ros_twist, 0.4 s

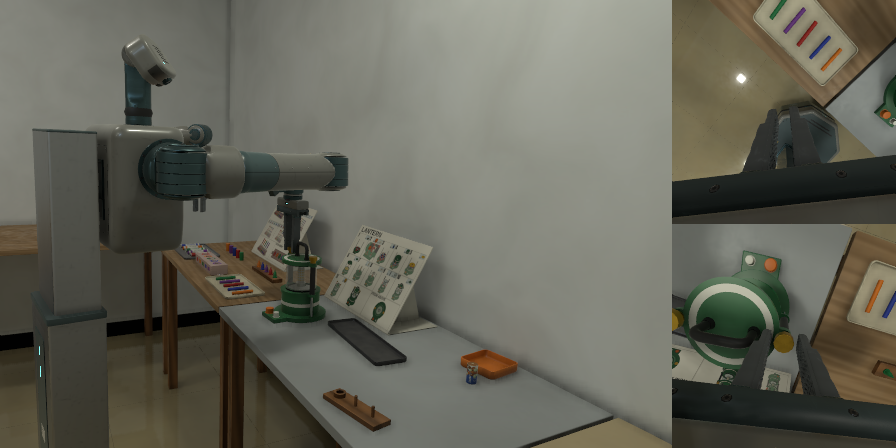R 594 139 972, 0 0 -100, 1 100 0, 35. L 392 436 1076, 0 0 -100, 67 -74 0, 16. Base. Camera -354 -1345 1348, 60 78 -16, 80 -60 4

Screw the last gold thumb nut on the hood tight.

right_twist: {linear: {x: 0.000, y: -0.002, z: 0.000}, angular: {x: 0.00, y: 0.01, z: 2.02}}
right_gripper: {position: 0.035}
left_twist: {linear: {x: 0.000, y: 0.000, z: 0.000}, angular: {x: 0.00, y: 0.00, z: 0.00}}
left_gripper: {position: 0.016}
cmd_vel: {linear: {x: 0.000, y: 0.000}, angular: {z: 0.000}}
